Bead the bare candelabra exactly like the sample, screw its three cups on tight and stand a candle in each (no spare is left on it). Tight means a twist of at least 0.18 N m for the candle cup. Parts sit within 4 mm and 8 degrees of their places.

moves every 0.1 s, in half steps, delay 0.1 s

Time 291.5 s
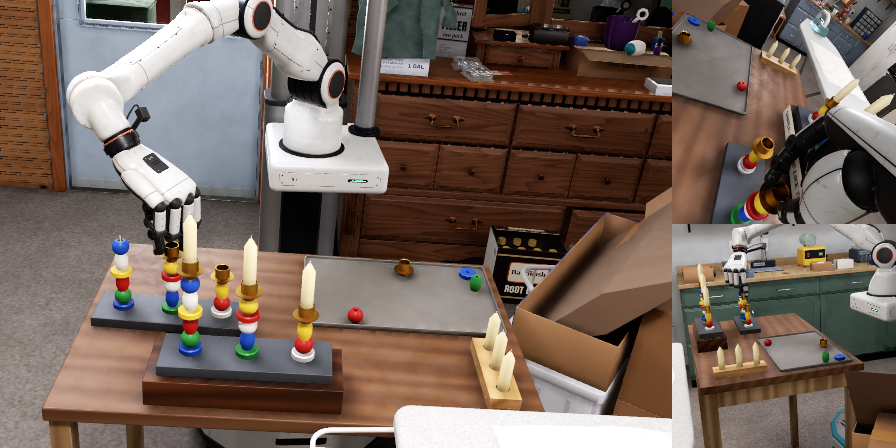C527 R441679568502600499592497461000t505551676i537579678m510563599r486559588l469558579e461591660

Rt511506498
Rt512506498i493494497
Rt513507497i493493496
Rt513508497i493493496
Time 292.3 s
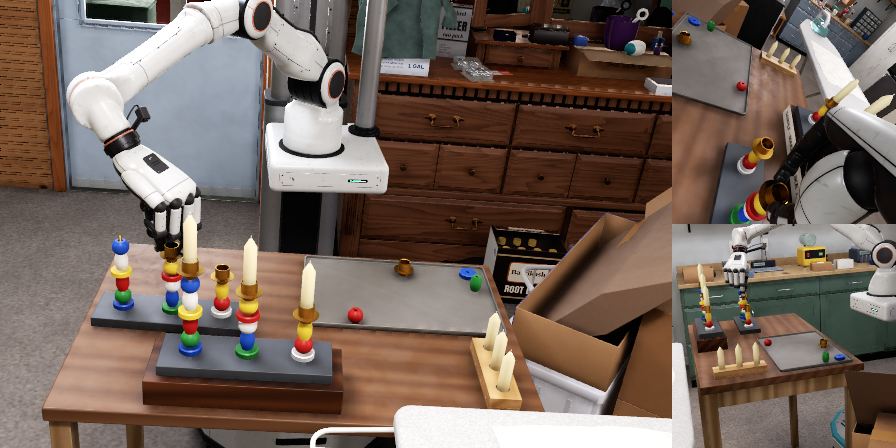C527 R441679567502600499592497461009t520544677i523587679m510563599r486559588l469558579e461591660

Rt501495499i500504499
Rt498497499i503503499
Rt491500500i509500500
Rt485505500i515496500
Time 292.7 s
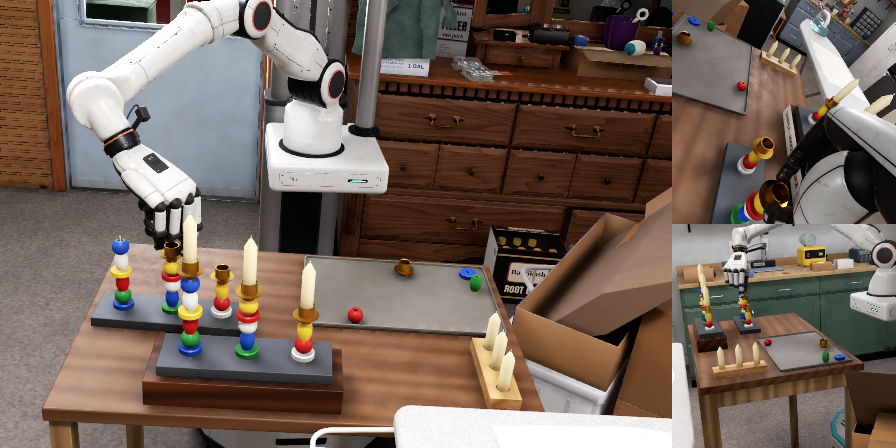C527 R441679568502600499592497461015t518540676i526591678m510563599r486559588l469558579e461591660

Rt484509500i515492500
Rt490509500i509491500
Rt499510500i501491499
Rt507511499i495489498
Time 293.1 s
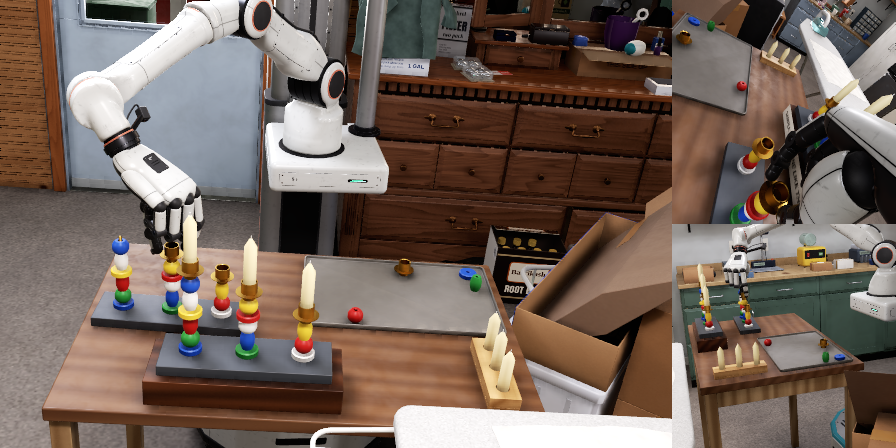C527 R441679568502600499592497461002t502549676i540582678m510563599r486559588l469558579e461591660

Rt509511499i494489497
Rt510506499i495493498
Ri495494498
Rt511505499i494494497
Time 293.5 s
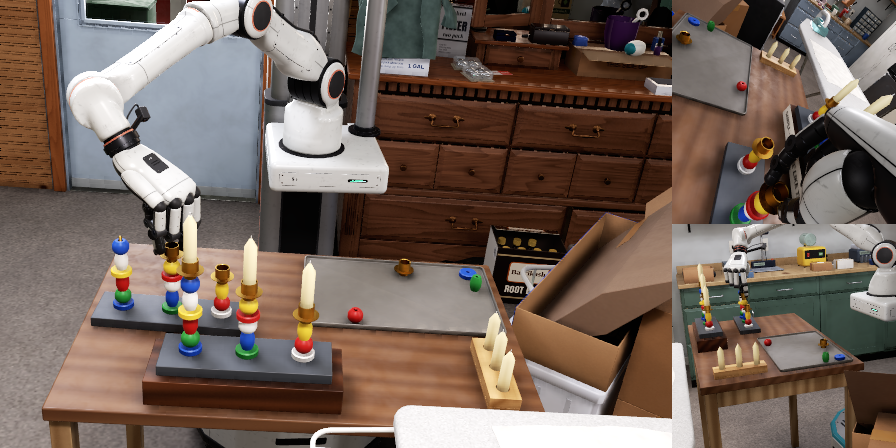C527 R441679568502600499592497461000t506551676i536580678m510563599r486559588l469558579e461591660

Rt512506498i494494497
Rt513507498i494494497
Rt513508497i493493496
Rt513509497i493492496
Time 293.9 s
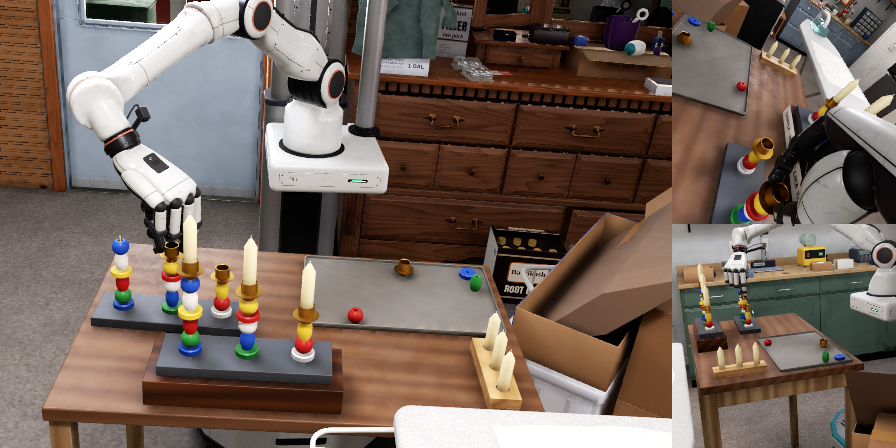C527 R441679567502600499592497461006t512546676i529585678m510563599r486559588l469558579e461591660

Rt512510497i494491497
Rt510511497
Rt504498500i498501500
Rt501495500i499504500
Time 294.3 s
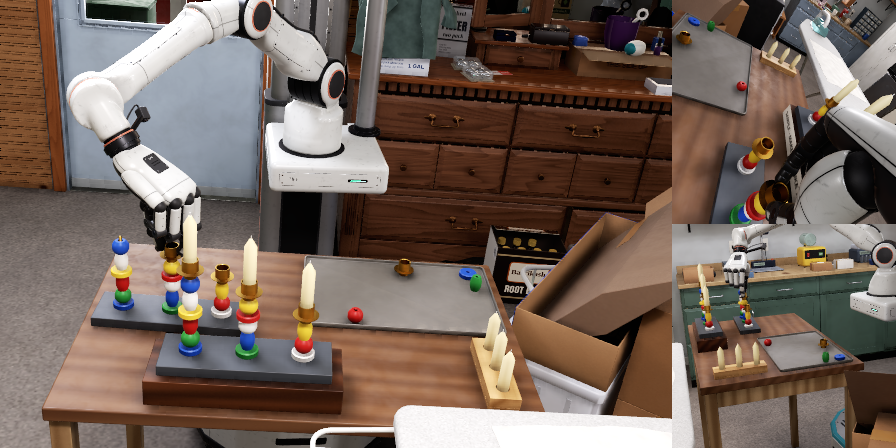C527 R441679567502600499592497461009t521545676i522587678m510563599r486559588l469558579e461591660

Rt499495500i501504500
Rt493498500i506502500
Rt487503500i513498500
Rt483508500i516493500
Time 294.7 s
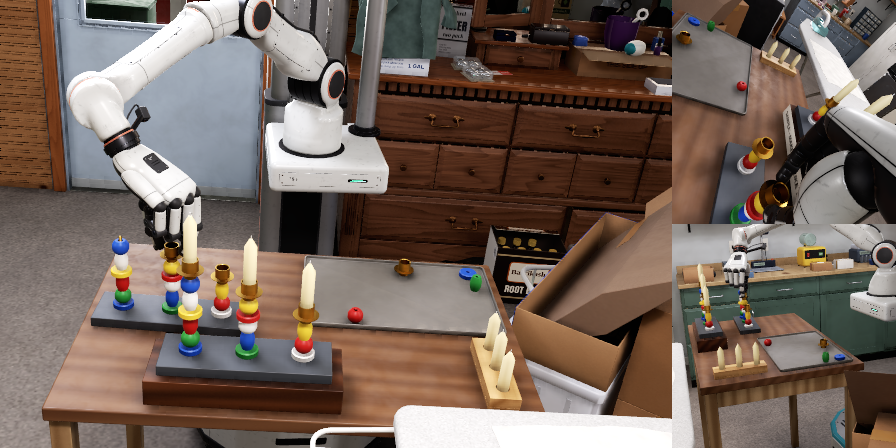C527 R441679568502600499592497461016t517540676i526591678m510563599r486559588l469558579e461591660

Rt487510499i512491499
Rt495510499i504491499
Rt504510499i497490498
Rt509511499i494489497
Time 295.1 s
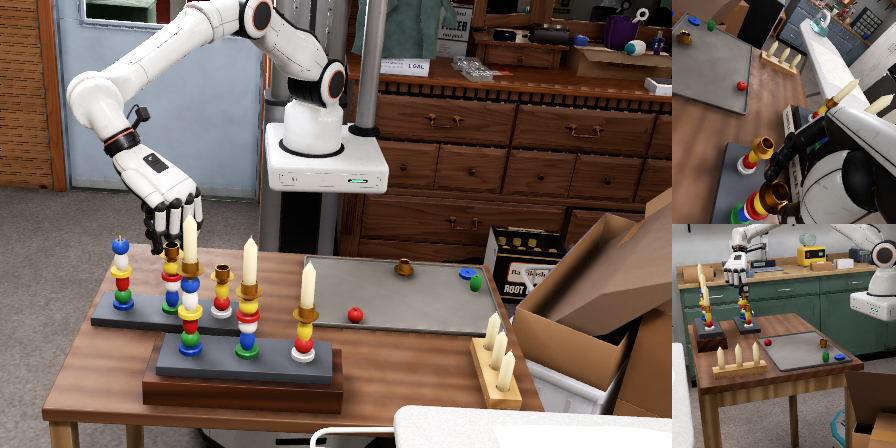C527 R441679568502600499592497461000t503551676i540581678m510563599r486559588l469558579e461591660

Rt510506500i495493498
Rt510506500
Rt510505499i495494498
Rt511505498i494494497
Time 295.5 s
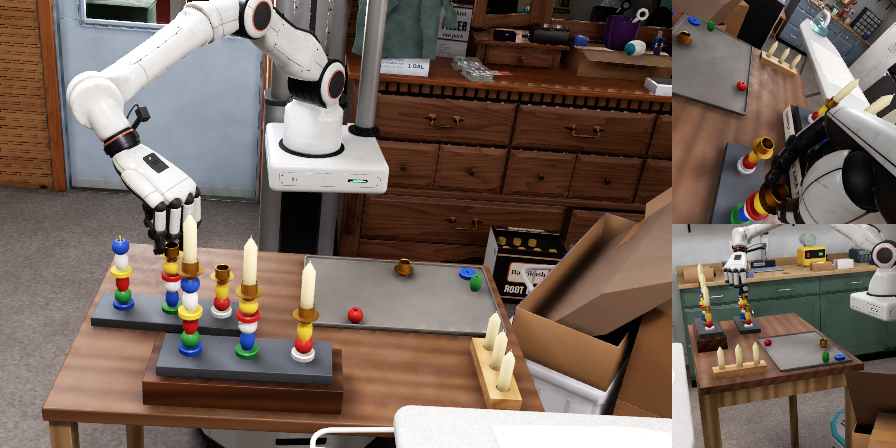C527 R441679567502600499592497461000t506551676i536580678m510563599r486559588l469558579e461591660

Rt512506498i493494497
Rt513507497i493493496
Rt513508497i493492496
Rt512510497i494491497
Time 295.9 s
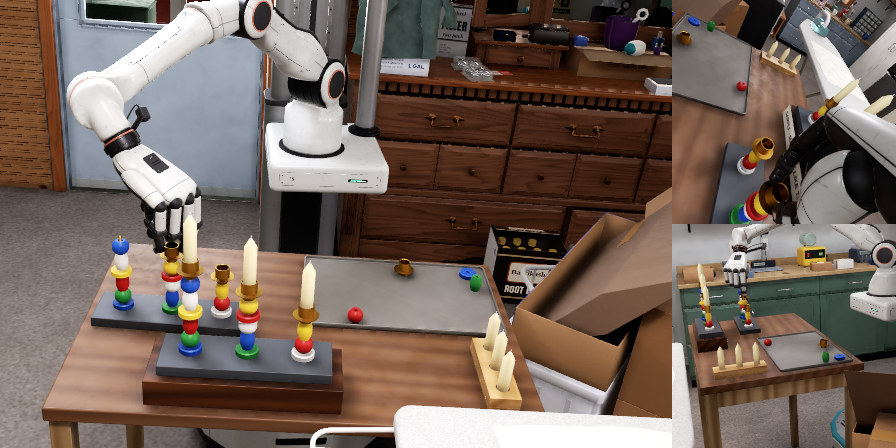C527 R441679567502600499592497461006t512546676i529585678m510563599r486559588l469558579e461591660

Rt511511497i496490497
Rt505500500i497501500
Rt503497500i499503500
Rt501495500i500504500
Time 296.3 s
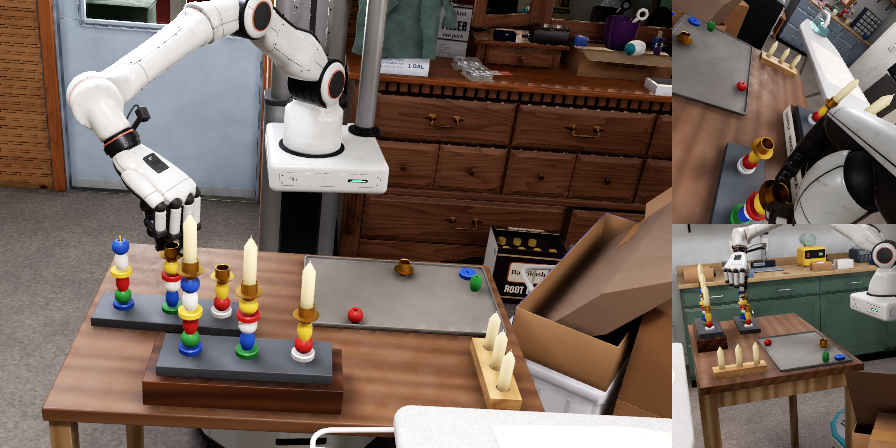C527 R441679568502600499592497461011t521543676i522588678m510563599r486559588l469558579e461591660

Rt497497500i504503500
Rt489500500i510500500
Rt483506500i515495500
Rt484509499i515491499
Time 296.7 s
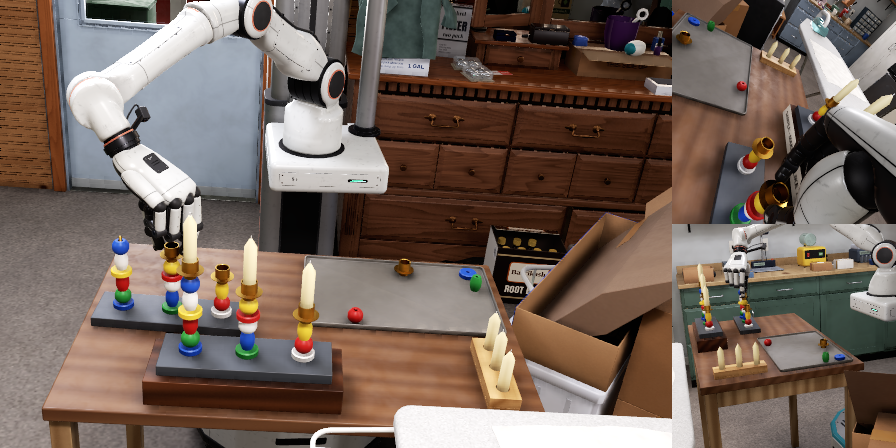C527 R441679568502600499592497461015t514541676i529590678m510563599r486559588l469558579e461591660

Rt492509499i508491499
Rt502510499i500490498
Rt508511499i494489498
Rt509510499i494490497
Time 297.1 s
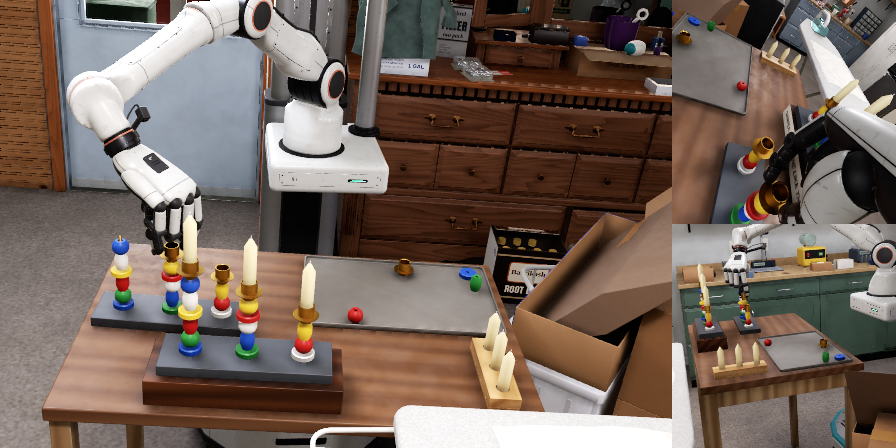C527 R441679568502600499592497461000t504551676i539579677m510563599r486559588l469558579e461591660

Rt509506500i495494498
Rt510505500
Rt511505499i495495498
Rt512506498i494494497
